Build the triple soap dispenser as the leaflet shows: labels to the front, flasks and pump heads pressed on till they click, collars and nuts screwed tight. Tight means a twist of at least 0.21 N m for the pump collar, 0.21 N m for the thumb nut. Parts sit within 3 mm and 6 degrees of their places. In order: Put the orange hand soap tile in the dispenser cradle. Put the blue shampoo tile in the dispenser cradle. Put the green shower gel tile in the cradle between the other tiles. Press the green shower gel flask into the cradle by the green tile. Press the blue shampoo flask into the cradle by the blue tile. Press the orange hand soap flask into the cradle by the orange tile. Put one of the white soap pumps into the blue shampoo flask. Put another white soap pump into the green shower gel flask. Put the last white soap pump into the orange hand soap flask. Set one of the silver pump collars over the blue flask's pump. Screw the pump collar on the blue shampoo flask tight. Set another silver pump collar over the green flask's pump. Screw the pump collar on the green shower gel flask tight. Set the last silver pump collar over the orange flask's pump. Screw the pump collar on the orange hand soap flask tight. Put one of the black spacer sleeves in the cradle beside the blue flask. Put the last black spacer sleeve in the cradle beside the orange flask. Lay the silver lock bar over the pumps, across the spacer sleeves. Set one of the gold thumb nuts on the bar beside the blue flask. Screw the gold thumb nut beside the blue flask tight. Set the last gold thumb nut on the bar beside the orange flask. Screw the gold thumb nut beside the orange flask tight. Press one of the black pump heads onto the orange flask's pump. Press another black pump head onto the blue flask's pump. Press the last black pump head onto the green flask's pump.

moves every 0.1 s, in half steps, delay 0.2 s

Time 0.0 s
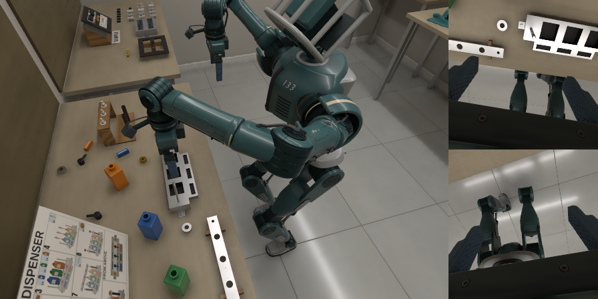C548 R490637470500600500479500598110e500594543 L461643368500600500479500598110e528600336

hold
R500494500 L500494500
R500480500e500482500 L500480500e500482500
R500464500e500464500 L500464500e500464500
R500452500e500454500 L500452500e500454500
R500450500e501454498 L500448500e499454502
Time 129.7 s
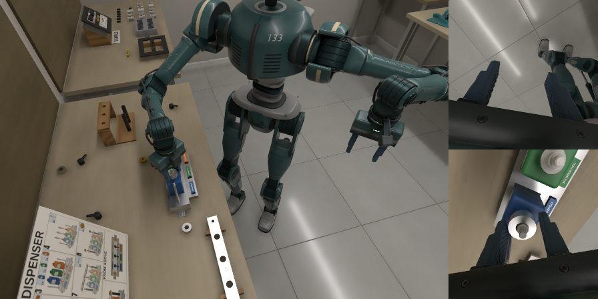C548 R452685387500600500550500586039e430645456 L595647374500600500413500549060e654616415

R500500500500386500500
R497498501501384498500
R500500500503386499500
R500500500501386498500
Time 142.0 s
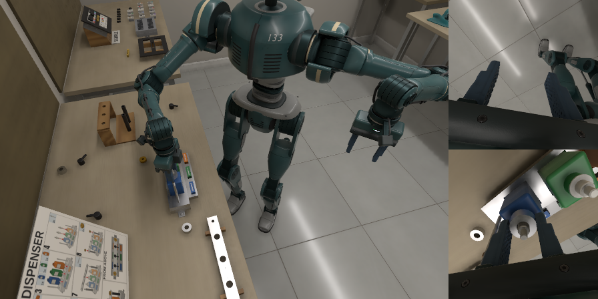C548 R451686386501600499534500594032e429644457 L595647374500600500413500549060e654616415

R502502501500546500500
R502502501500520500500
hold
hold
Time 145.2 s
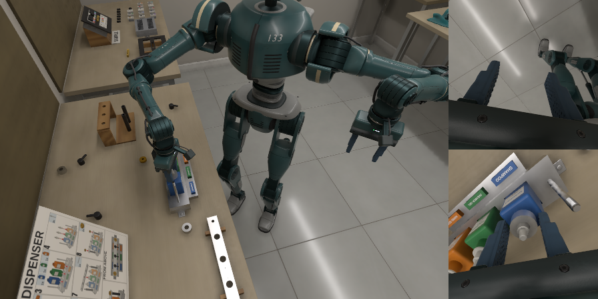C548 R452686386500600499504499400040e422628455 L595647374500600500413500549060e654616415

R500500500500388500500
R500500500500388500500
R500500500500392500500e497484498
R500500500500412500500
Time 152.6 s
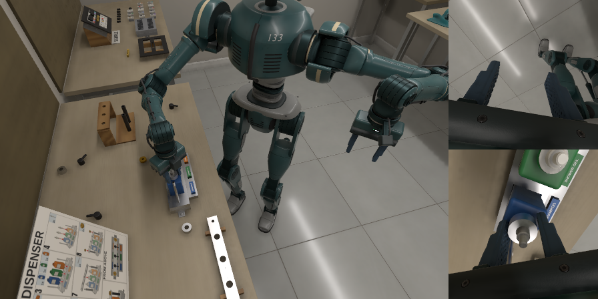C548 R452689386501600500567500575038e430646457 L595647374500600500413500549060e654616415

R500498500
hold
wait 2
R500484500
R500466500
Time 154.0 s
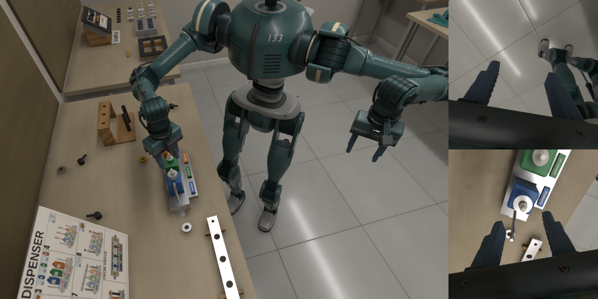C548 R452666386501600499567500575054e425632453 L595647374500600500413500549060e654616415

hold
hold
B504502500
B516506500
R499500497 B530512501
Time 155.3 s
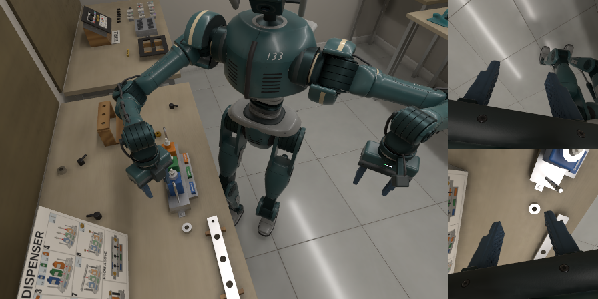C548 R448665358501600500566499575054e421631425 L592648346500600501413499549060e650616388

R501500498
hold
hold
R513512493500498500500
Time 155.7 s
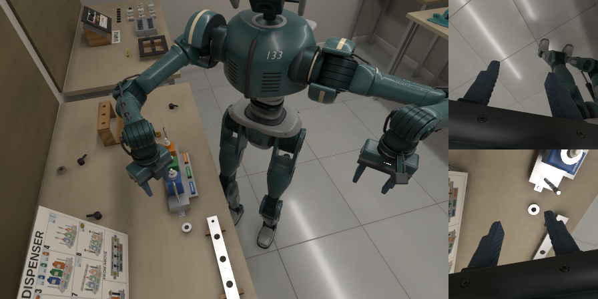C548 R448664359501600500566500575054e421631426 L592647348500600500413500549060e650616389

R528528486500494500500
R545554477500488500500
R552576472500484500500
R551598474500482500500
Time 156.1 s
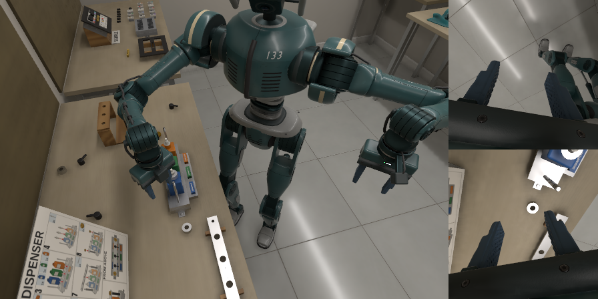C548 R452668357501600500564500577054e424634423 L592647348500600500413500549060e650616389

R544610479499482502500
R531612485499486502500e532538495
R519606490500488500500e525532500
R507580495498492499500
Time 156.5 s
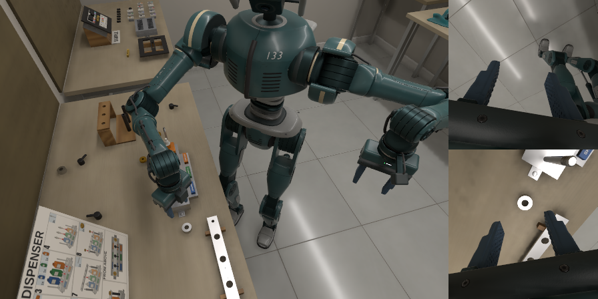C548 R462690352500600500554500584054e433642420 L592647348500600500413500549060e650616389

R501554498498494499500
R500526500
hold
hold
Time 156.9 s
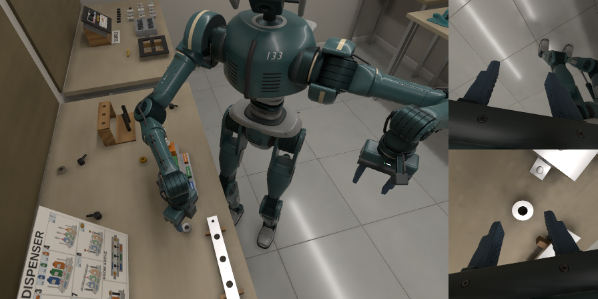C548 R464705351500600500549500587054e436646420 L592647348500600500413500549060e650616389

hold
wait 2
R500512500
R498526499
R498536499
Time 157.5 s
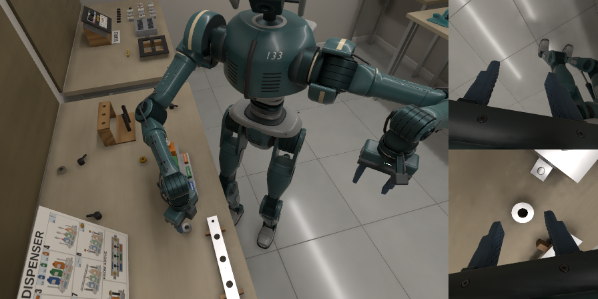C548 R464706351500600500549500587054e436647420 L592647348500600500413500549060e650616389

R498538499
R498534499
R500528500
R500516500
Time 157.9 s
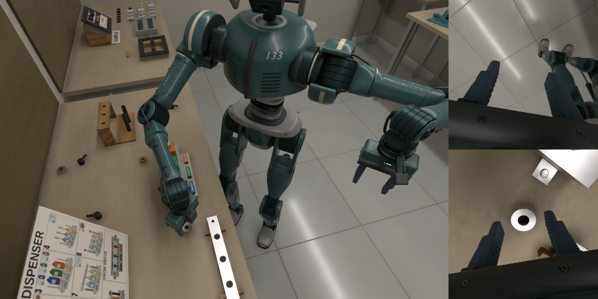C548 R463713351500600500549500587054e438649421 L592647348500600500413500549060e650616389

hold
hold
R500498500500502500477
hold
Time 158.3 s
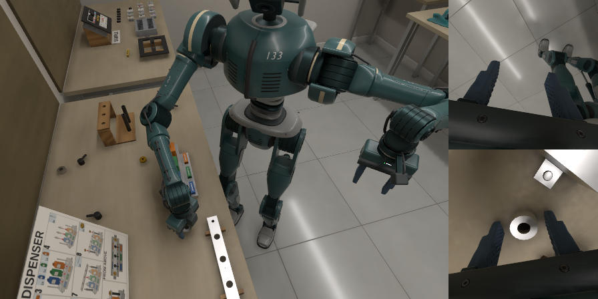C548 R463716351500600500549500587054e439650421 L592647348500600500413500549060e650616389

hold
hold
hold
R500500500500500500497
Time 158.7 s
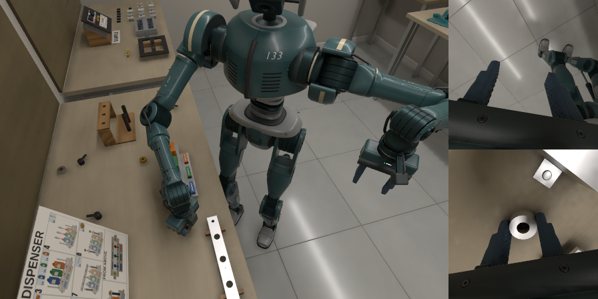C548 R463716351500600500550500587032e439650421 L592647348500600500413500549060e650616389

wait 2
R500484500500490500500
R500464500500474500500
R498440499500448500500
R499424502502424501500e471454490
R499416502500410500500
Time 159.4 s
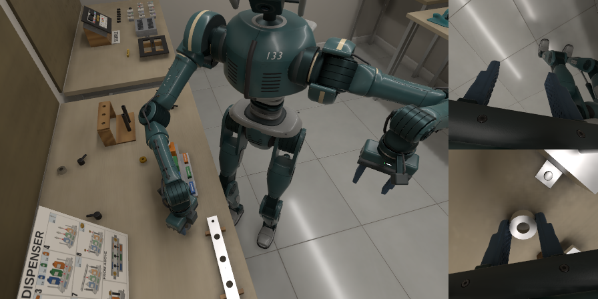C548 R463711351500600500537500593032e436647421 L592647348500600500413500549060e650616389

R500416504501404498500
R497420510503400499500
R494426515502400501500
R493432521500400500500e468454507
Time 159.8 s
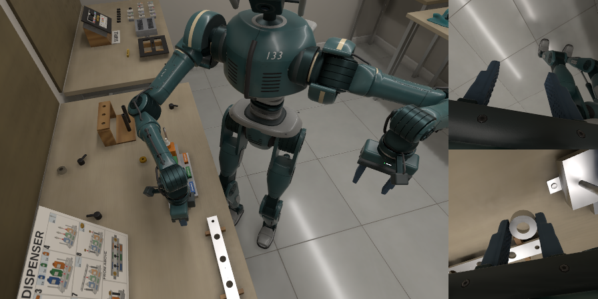C548 R463693352500600499471501596032e430637419 L592647348500600500413500549060e650616389

R492438526501400498500
R490450529503400499500
R490460531503400499500
R489468533503402499500
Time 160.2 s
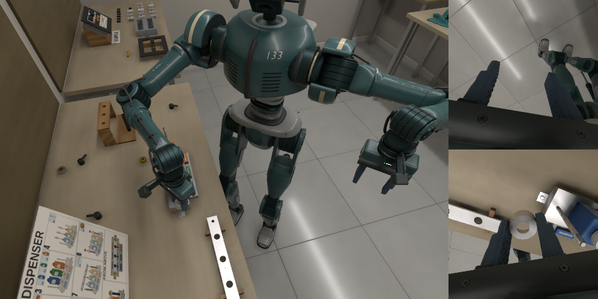C548 R462679357500600499414500551032e423628422 L592647348500600500413500549060e650616389

R489474533501402498500
R488478534501400498500e475478525
R487480539500398500500e473476528
R486484541502400501500
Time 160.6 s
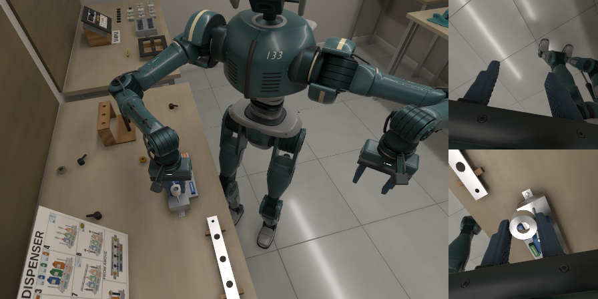C548 R459672364501600500402500479032e418624427 L592647348500600500413500549060e650616389

R485488542503402499500
R485492547501400498500
R483494550501400498500
R483498550502400501500
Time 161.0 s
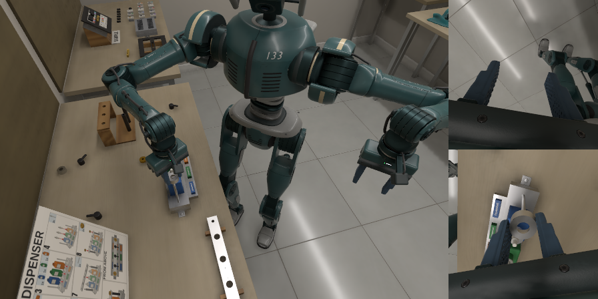C548 R456669373500600500442500419032e412621434 L592647348499600500413499549060e650616389

R484498548502400501500
R485500547501400498500e481488542
R484500544501402498500e479484546
R485502542501400498500
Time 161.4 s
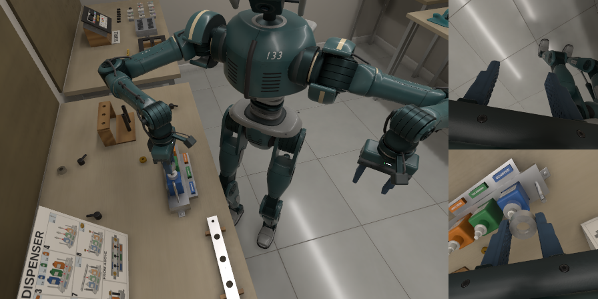C548 R453668384500600500513500401032e407619444 L592647348499600500413499549060e650616389

R487502539503400499500
R489502535503400499500
R489504535500400500500
R485508542500408500500
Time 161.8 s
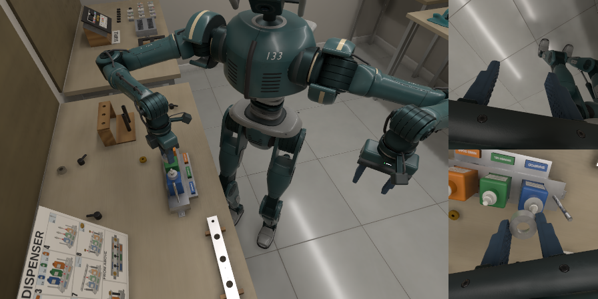C548 R450668392500600500576500435032e404617452 L592647348500600500413500549060e650616388

R483514550501418498500
R486522541501436498500
R491526527501456498500
R496516511500476500500
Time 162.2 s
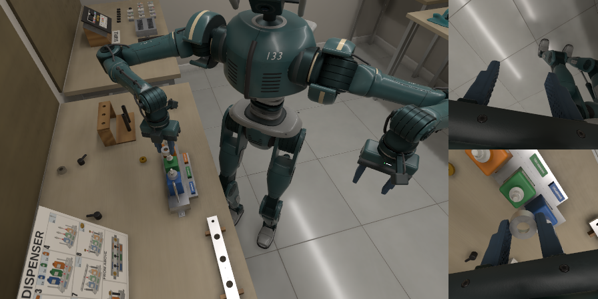C548 R447671402500600500600500494032e402617462 L592647348500600500413500549060e650616388

R498506503
hold
hold
R503512502
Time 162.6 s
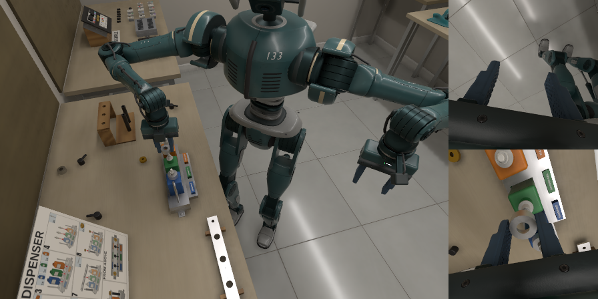C548 R446673404500600500600500510032e402618464 L592647348500600500413500549060e650616388

R508526502
R508536502e501508498
R503536499499500497500
R500536500
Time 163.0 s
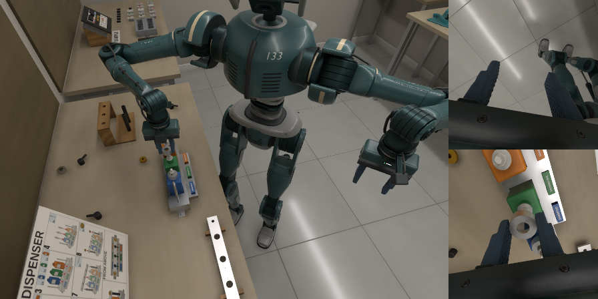C548 R447677404500600500600500510032e402619464 L592647348500600500413500549060e650616388

R499532502500500500500
R500518500
hold
R500502500
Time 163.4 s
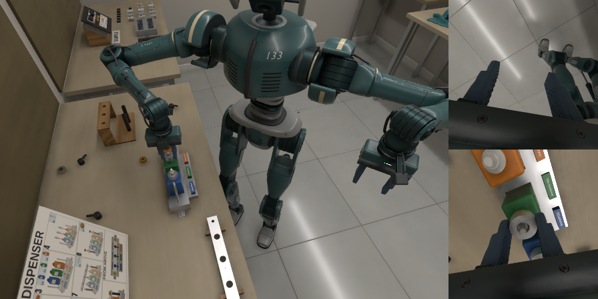C548 R447684404501600500600499510032e403622464 L592647348500600500413500549060e650616389

hold
R500502500500504500500
R500502500500526500500
R500502500500552500500
R500502500500578500500
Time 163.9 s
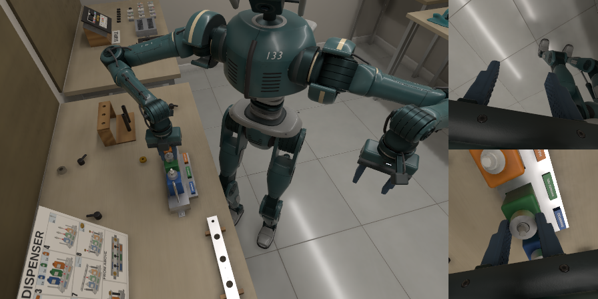C548 R447684404501600500600499506032e403622464 L592647348500600500413500549060e650616389

R501502498500596500500
R501502498499602502500
R501502498499604502500
R501502498500606500500e501506503
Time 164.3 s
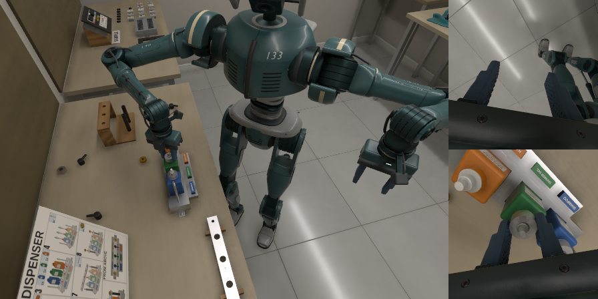C548 R447684404501600500586499450032e403624465 L592647348500600500413500549060e650616389

R501502498500606500500
R501502498500604500500
R501502498500606500500
R501502498500606500500
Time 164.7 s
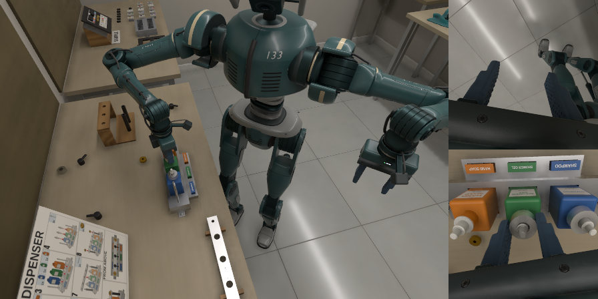C548 R447684404501600499527499404032e403625465 L592647348500600500413500549060e650616389

R502502497499606502500
R502502497499604502500e501506498
R502502497500604500500
R502502497498604499500
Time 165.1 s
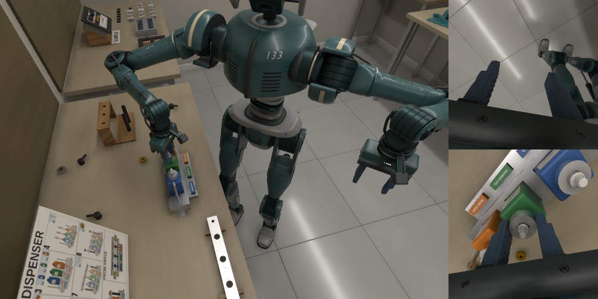C548 R447684405500600499452499412032e404628465 L592647348500600500413500549060e650616389

R502502497498606499500
R500502496500606500500
R500502496500606500500
R499502497499606502500e502508501
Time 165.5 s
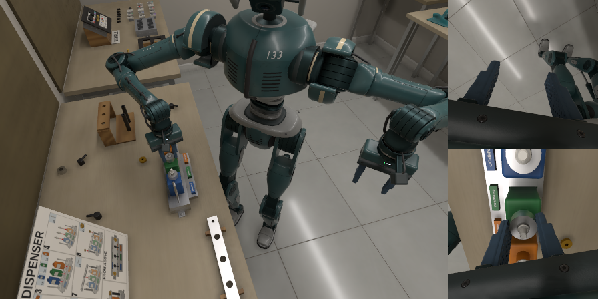C548 R447685405500600500405500470032e405630466 L592647348500600500413500549060e650616389

R499502497499604502500
R499502497499606502500
R499502497497606501500
R499502497499606502500
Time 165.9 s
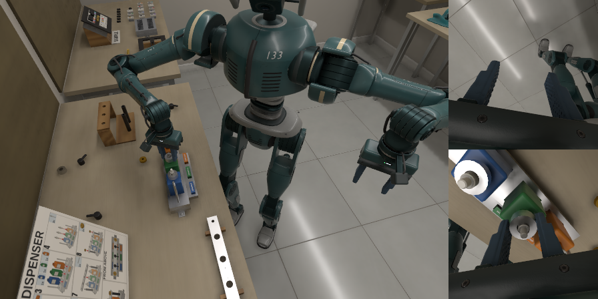C548 R447685405500600500410500544032e405632466 L592647348500600500413500549060e650616389

R501502498500604500500
R501502498500606500500e502506501
R501502498499606502500
R501502498499604502500
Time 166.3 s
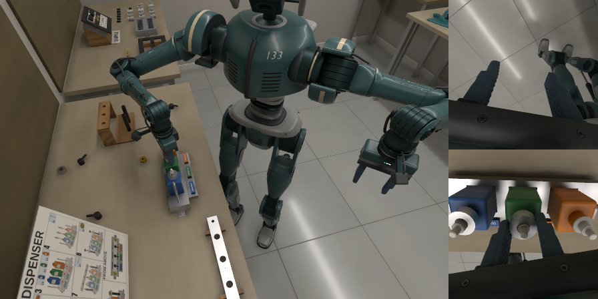C548 R447685405500600500467500594032e406635466 L592647348500600500413500549060e650616389

R501502498500600500500
R501502498500584500500
R501502498500562500500
R501502498500534500500
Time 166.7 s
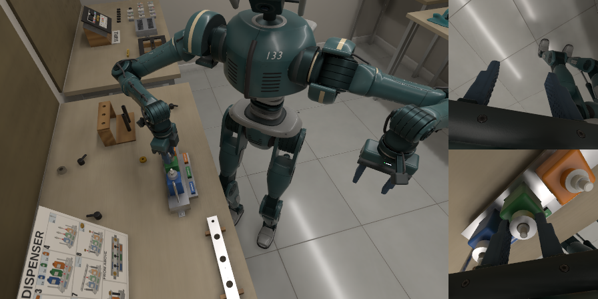C548 R447685405500600501539499592032e407637467 L592647348500600500413500549060e650616389

hold
hold
R501502498498502499508
hold
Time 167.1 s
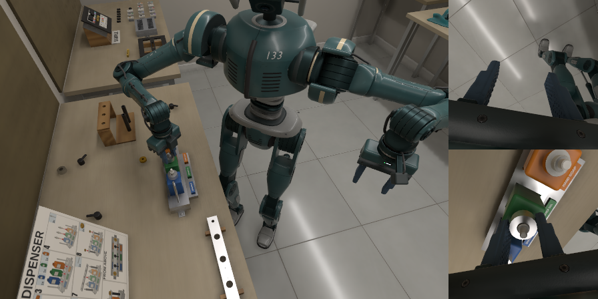C548 R447685405500600501557499582032e407638467 L592647348500600500413500549060e650616389

R500502500500500500500
hold
R500498500500496500500
R500498500500472500500
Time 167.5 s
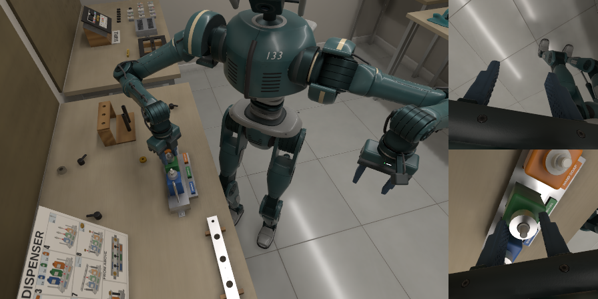C548 R447685404501600500558499582040e408638467 L592647348500600500413500549060e650616389

R500500500500442500500
R500500500500414500500
R498500499500394500500
R498498499500386500500e492480498
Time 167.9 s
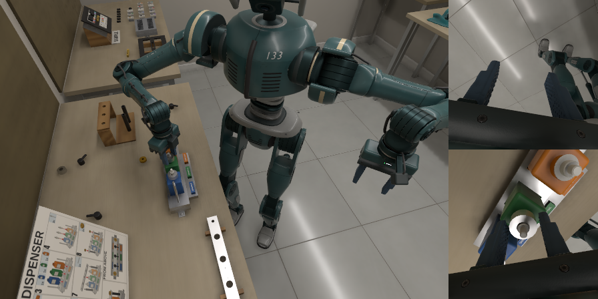C548 R447685404500600500532500595040e407637467 L592647348500600500413500549060e650616389

R499500502500384500500
R500500500500384500500
R500500500501384498500
R500498500501386498500
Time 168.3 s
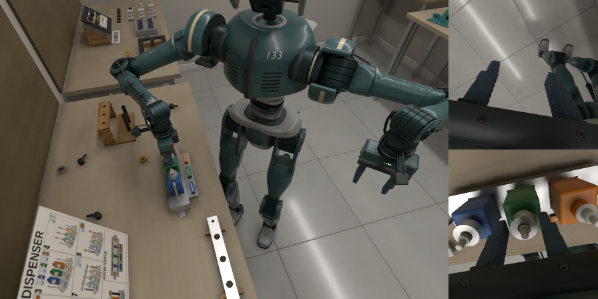C548 R447685404499600500450500587040e406633466 L592647348500600500413500549060e650616389

R500498500500384500500
R500500500500386500500
R500500500500386500500e495482497
R500500500500384500500
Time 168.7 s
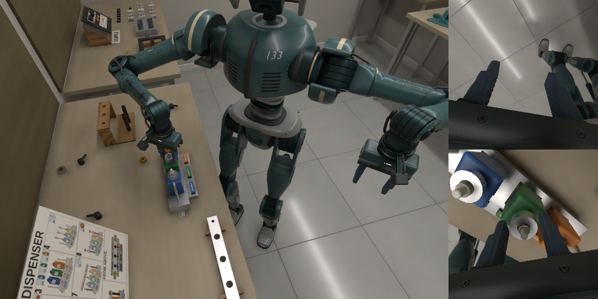C548 R447685404500600499402500520040e405631466 L592647348500600500413500549060e650616389

R500500500501384498500
R500500500501384498500
R500498500500384500500
R500500500500386500500
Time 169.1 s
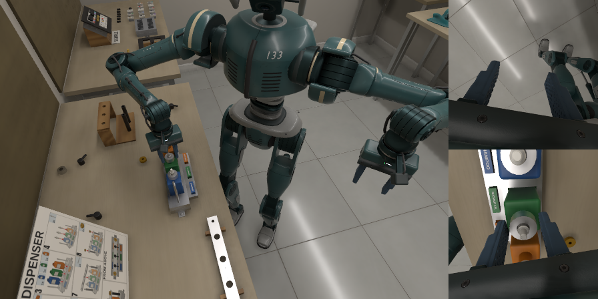C548 R447685404500600499421500439040e404628466 L592647348500600500413500549060e650616389

R500500500500386500500
R500500500500384500500
R500500500500384500500e496484495
R500498500500384500500
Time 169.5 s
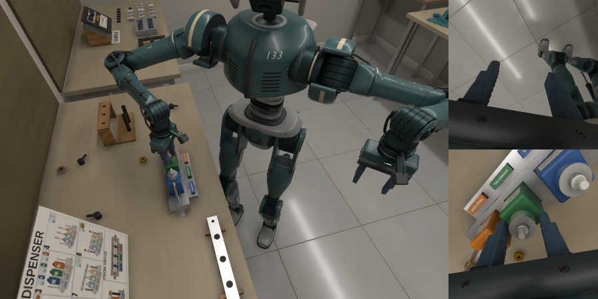C548 R447685404500600499493499400040e404626465 L592647348500600500413500549060e650616389

R500498500501388498500
R500500500501408498500
R498500499500432500500
R500500500500464500500
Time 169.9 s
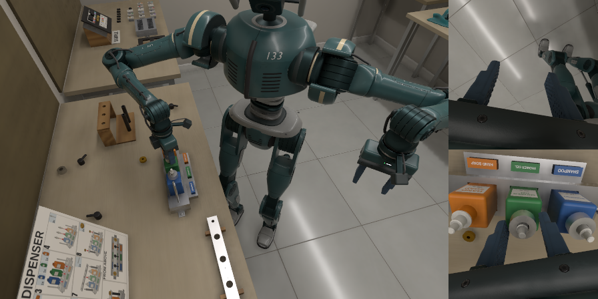C548 R447685404501600500569499428040e403624465 L592647348500600500413500549060e650616388

R500500500500488500500
hold
hold
R501502503
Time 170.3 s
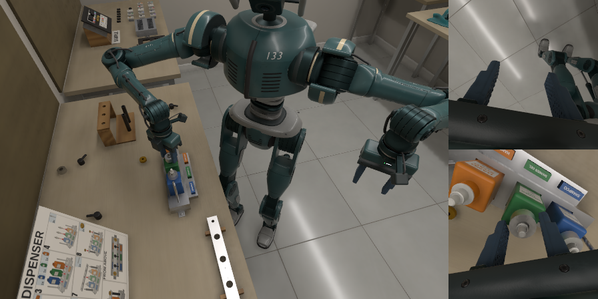C548 R447685404501600500584499446040e403623465 L592647348500600500413500549060e650616388

R501502503500500500490
hold
hold
hold
R500500500500504500500
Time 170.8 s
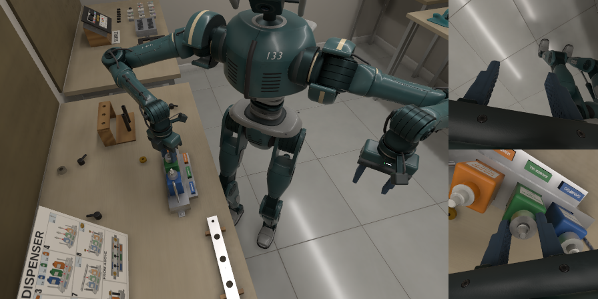C548 R447685405501600500584499446032e403624465 L592647348500600500413500549060e650616388

R500500500499526502500
R500500500499554502500
R500500500500580500500
R500500500500598500500
